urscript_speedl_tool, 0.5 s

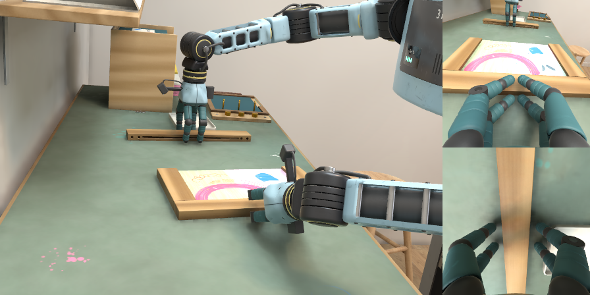R -44 378 1261, 0 100 0, -28 0 96, 62, tips 19 -39 131, 19 39 131, -19 39 131, -19 -39 131. L 121 368 830, -23 45 86, 95 -7 29, 4, tips 19 10 131, 19 -10 131, -19 -10 131, -19 10 131. Base. Camera 396, 3 31 95, 99 -10 0

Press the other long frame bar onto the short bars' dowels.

speedl(in_tool([0.000, 0.000, 0.000, 0.00, 0.00, 0.00]), a=5) # right
rq_move(168) # right
set_thumb([0.000, 0.026, 0.000]) # right
set_index([0.000, -0.022, 0.000]) # right
set_middle([0.000, -0.022, 0.000]) # right
set_ring([0.000, 0.023, 0.000]) # right
speedl(in_tool([0.000, 0.000, 0.000, 0.00, 0.00, 0.00]), a=5) # left
rq_move(247) # left
set_thumb([0.000, 0.000, 0.000]) # left
set_index([0.000, 0.000, 0.000]) # left
set_middle([0.000, 0.000, 0.000]) # left
set_ring([0.000, 0.000, 0.000]) # left
set_base([0.000, 0.000, 0.000])
